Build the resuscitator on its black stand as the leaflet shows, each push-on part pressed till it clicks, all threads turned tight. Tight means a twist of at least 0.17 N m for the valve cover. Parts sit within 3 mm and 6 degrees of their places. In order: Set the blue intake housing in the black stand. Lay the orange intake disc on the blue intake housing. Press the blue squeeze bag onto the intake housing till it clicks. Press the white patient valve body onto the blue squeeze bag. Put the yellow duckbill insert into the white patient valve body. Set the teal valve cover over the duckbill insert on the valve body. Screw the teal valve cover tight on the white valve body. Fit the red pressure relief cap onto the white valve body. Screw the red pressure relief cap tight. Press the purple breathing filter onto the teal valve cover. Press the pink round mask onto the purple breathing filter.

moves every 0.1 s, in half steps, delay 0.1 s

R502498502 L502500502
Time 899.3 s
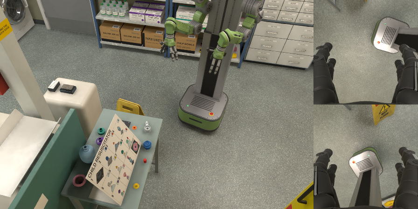C547 R525791654498599484439512578126t518426647i518574647m482574647r482426647e578762710 L602777606485599507519496598126t518574647i518426647m482426647r482574647e657744657

R500498502
R494500504502502504500
R484498506502504508500
R474496510504506512500
R464496516508508516500 L500498500
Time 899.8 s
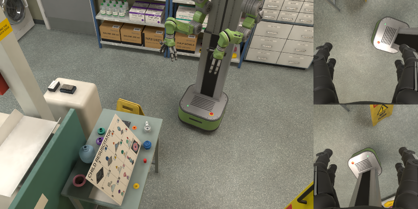C547 R522791655494599485440508580126t518426647i518574647m482574647r482426647e578763710 L602777606485599507519496598126t518574647i518426647m482426647r482574647e657744657

R454492521510510522500e498498498
R442488523510512526500e498498498
R432480527510516532500e496500496
R424472531512518538500e496502496
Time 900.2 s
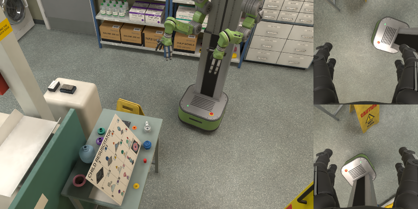C547 R510789659477597493446494584126t518426647i518574647m482574647r482426647e577762709 L602777606485599507519496598126t518574647i518426647m482426647r482574647e657744657

R416460533511518544500e496500496
R412448535511518548500e494500496
R408434535511520552500e494500494
R406418535509520558500e492500494
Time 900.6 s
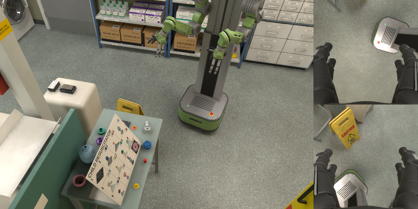C547 R491780666447585505464472589126t518426647i518574647m482574647r482426647e575762707 L602777606485599507519496598126t518574647i518426647m482426647r482574647e657744657

R408402531507518564500e492502494
R416386529507516568500e492502494
R422370525507514572500e492500494
R432358519507512574500e490498494
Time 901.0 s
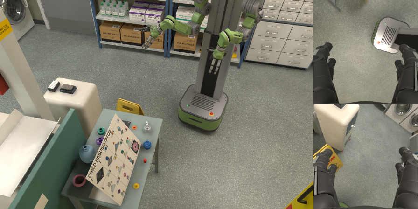C547 R471757673417553517492458590126t518426647i518574647m482574647r482426647e573762706 L602777606485599507518496598126t518574647i518426647m482426647r482574647e657744657

R444350511507508578500e490498494
R460346497509504582500e490500494
R476348478511496582500e492498492 Le500502500
R493356452515486580500
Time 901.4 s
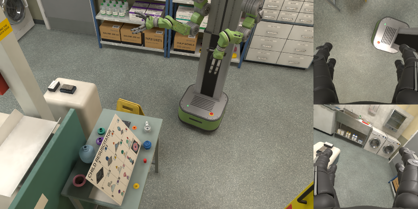C547 R459724674403500524521457588126t518426647i518574647m482574647r482426647e570761703 L602777606485599507519496598126t518574647i518426647m482426647r482574647e657744657

R505374422521474574500
R515398392527462564500 L502500502
R524426368531452552500
R526454358530446538500
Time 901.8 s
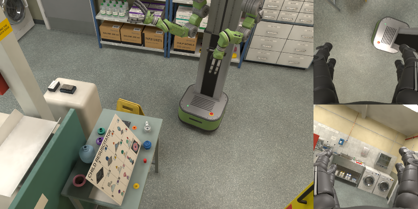C547 R460698654413451500524456587126t518426647i518574647m482574647r482426647e566764699 L602777606485599507518496598126t518574647i518426647m482426647r482574647e657744657

R526474364526440522500
R524482382518436508500
R519484404512438494500
R517486426506442484500
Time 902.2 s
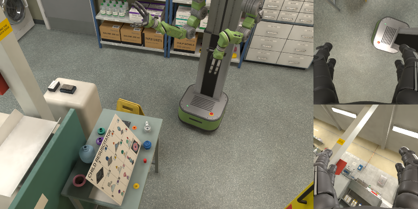C547 R465693626429444458494445584126t518426647i518574647m482574647r482426647e563761697 L602777606485599507518496598126t518574647i518426647m482426647r482574647e657744657

R515492440504446476500e490456498
R511500450506452468500e480482492
R501514452511454456500e472488488
R493524460513460446500e472482488
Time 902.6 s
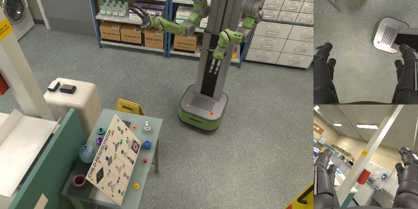C547 R469691613440454434460446574126t518426647i518574647m482574647r482426647e560754696 L602776606485599507518496598126t518574647i518426647m482426647r482574647e657744657

R492528478513472448500e478484492
R498524492511480454500e484480496 Le500502500
R496526502511488456500
R496526508511494458500e484484496
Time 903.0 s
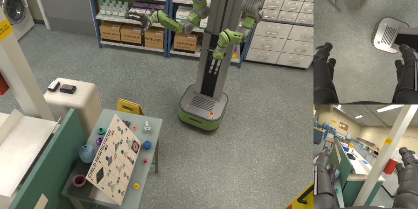C547 R467699608443483420429461559126t518426647i518574647m482574647r482426647e557750695 L602777606485599507519496598126t518574647i518426647m482426647r482574647e657745657

R492528512509498458500e482492494
R490526516507502460500e484490496
R490524520508506464500e488486498
R492524524508508466500e492486498 Le500502500
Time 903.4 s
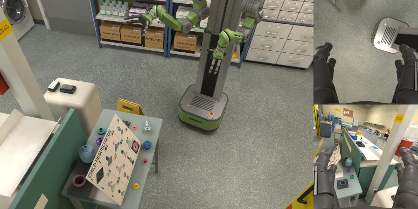C547 R465705610442505419420480557126t518426647i518574647m482574647r482426647e554748694 L602777606485599507519496598126t518574647i518426647m482426647r482574647e657745656

R494518526504510470500e492486498 Le500504500
R494514526504510476500e492488498 Le500504498
R494512524504510480500e492492498
R496508520502508482500
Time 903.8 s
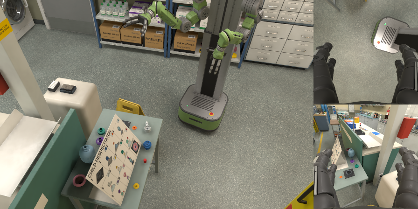C547 R463710616439520424421494561126t518426647i518574647m482574647r482426647e552746694 L602777606485599507518496598126t518574647i518426647m482426647r482574647e657745656

R498508516502506486500
R498506512502506490500
hold
R502498504
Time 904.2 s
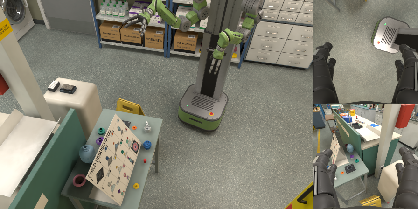C547 R461712619437527427424500565126t518426647i518574647m482574647r482426647e552745694 L602777606485599507518496598126t518574647i518426647m482426647r482574647e657745656

hold
hold
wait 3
R506498502
R506496502
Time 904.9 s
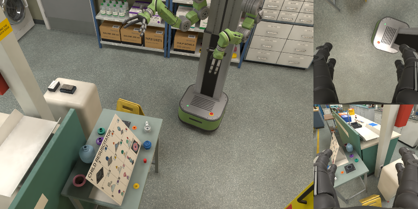C547 R461712619437527427424500565126t518426647i518574647m482574647r482426647e552745694 L602777606485599507519496598126t518574647i518426647m482426647r482574647e657745656

hold
hold
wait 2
L504500498498502500500
L508504492492506496500
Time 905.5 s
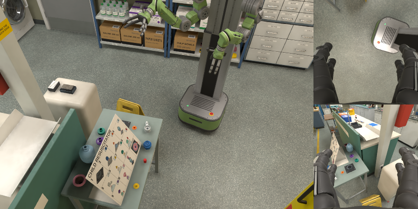C547 R462712619437527427424500565126t518426647i518574647m482574647r482426647e552745694 L602777606485599507519496598126t518574647i518426647m482426647r482574647e657745656

L512510484488510494500
L516512476484514492500
L518514468478520488500
L523514460472524484500
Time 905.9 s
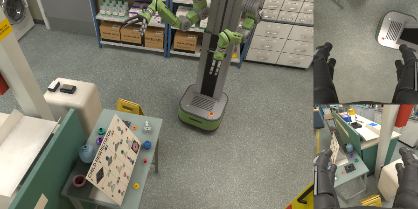C547 R462712619437527427424500565126t518426647i518574647m482574647r482426647e552745694 L605779602490600498527504596126t518574647i518426647m482426647r482574647e657747657

L525512452468528482500
L527508444464534478500
L527504438460538471500
L525496434456542467500
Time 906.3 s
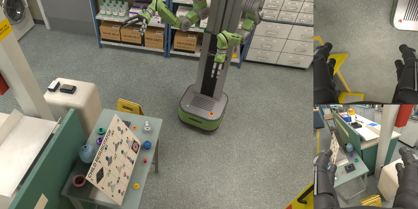C547 R462712619437527427424500565126t518426647i518574647m482574647r482426647e552745694 L610781590503597476550520584126t518574647i518426647m482426647r482574647e657750657

L519484428454546463500
L513472426453550459500
L505460426449554453500
L493448432445556447500
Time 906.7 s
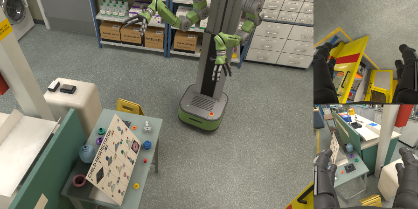C547 R462712619437527427424500565126t518426647i518574647m482574647r482426647e552745694 L614777573514581443581524553126t518574647i518426647m482426647r482574647e658754659

L479434440443558443500
L463424450441560439500
L446414465439560433500
L430408483437558429500
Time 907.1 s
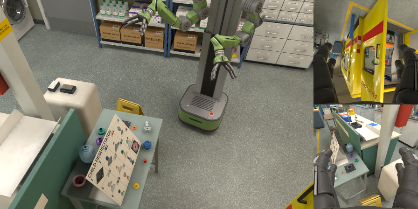C547 R462712619437527427424500565126t518426647i518574647m482574647r482426647e552745694 L608762560510545411600496508126t518574647i518426647m482426647r482574647e661757661

L416408505433558427500e514522510
L404410527431556425500
L393416549427554423500
R502496502500500500500 L387424567423550425500
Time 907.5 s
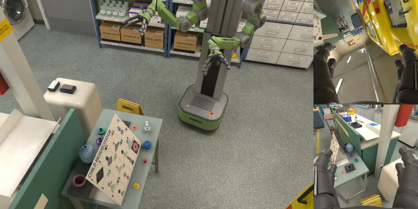C547 R462712619437527427424500565126t518426647i518574647m482574647r482426647e551746693 L588741561482501402580441485126t518574647i518426647m482426647r482574647e663760663

L389440583421546425500
L393456589421542427500
L401474587421538429500
L411496579423532429500
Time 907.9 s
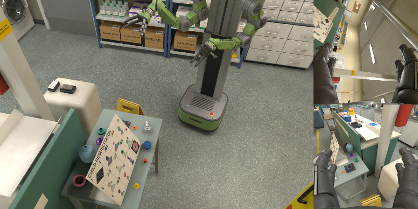C547 R462712619437528427424500565126t518426647i518574647m482574647r482426647e551746693 L564729578445470422534407512126t518574647i518426647m482426647r482574647e665762664

L423518565427528431500
L437536549433526431500
L452550533439524431500
R504496502 L468564516447520433500
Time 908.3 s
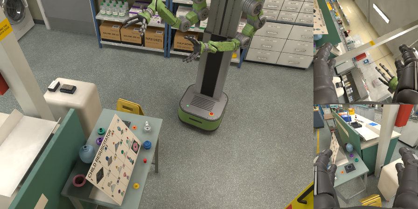C547 R462712619437528427424500565126t518426647i518574647m482574647r482426647e551746693 L547734591417474451493417556126t518574647i518426647m482426647r482574647e663762663

L482570500453516435500
L498574486461514435500
L514572478467510440500
L526570472473508442500
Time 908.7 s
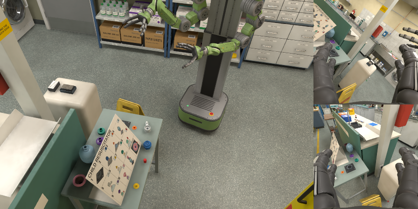C547 R462712619437528427424500565126t518426647i518574647m482574647r482426647e551745693 L543750591406504465468450580126t518574647i518426647m482426647r482574647e661760661

L534566470479506446500
L542558467483504450500
L548552469487502454500
L550544471489500458500
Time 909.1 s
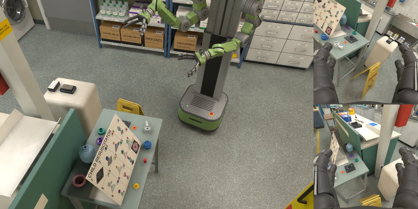C547 R462712619437528427424500565126t518426647i518574647m482574647r482426647e551746693 L551765584412534466457477588126t518574647i518426647m482426647r482574647e659757660

L548536473490500462500
L546530477494500468500
L540524481496498474500
L532518484496498480500
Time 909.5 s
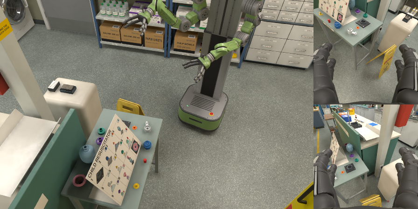C547 R462712619437528427424500565126t518426647i518574647m482574647r482426647e551746693 L561773579423553464454494589126t518574647i518426647m482426647r482574647e659755658

L524512490498498486500
L516506494498500492500
hold
L502498500500500498500
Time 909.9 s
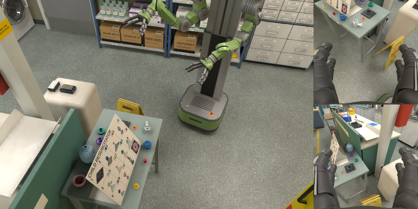C547 R462712619437528427424500565126t518426647i518574647m482574647r482426647e551746693 L565776576429559462453500588126t518574647i518426647m482426647r482574647e658754658

L502498502
hold
hold
hold
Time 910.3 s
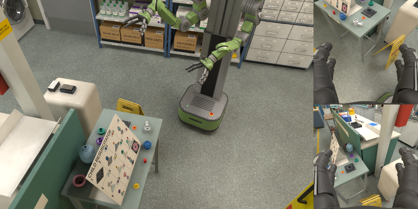C547 R462712619437528427424500565126t518426647i518574647m482574647r482426647e551745693 L565776576429560462453500588126t518574647i518426647m482426647r482574647e658754658

L502498502
hold
L504498502
hold
L502498502
hold
B501500500
B505500499
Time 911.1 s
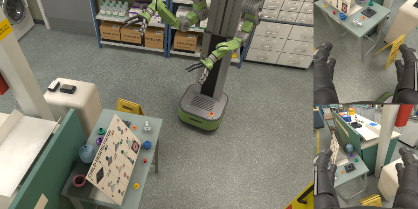C547 R462712619437528427424500565126t518426647i518574647m482574647r482426647e551746693 L566776577429560462453500588126t518574647i518426647m482426647r482574647e658754658

B511500498
B518501497
B524501496
B530501495
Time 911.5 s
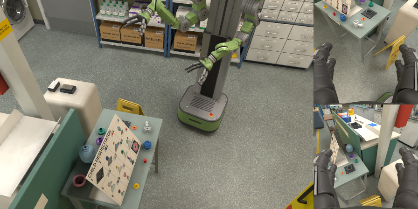C547 R459711616437527427425500566126t518426647i518574647m482574647r482426647e548745688 L563775573429560463454500589126t518574647i518426647m482426647r482574647e655754651

B535501494
B540501493
B544501492
B549501491
